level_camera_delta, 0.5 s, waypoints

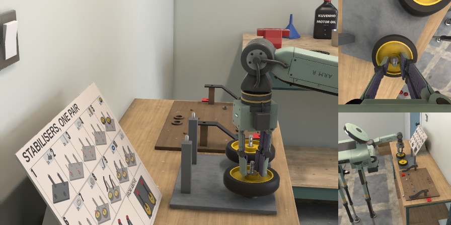R 185 467 1090, 0 100 0, 98 0 22, 28. Base. Camera 551, 0 30 95, 100 0 0

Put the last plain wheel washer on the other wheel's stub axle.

R501460512 B500500500
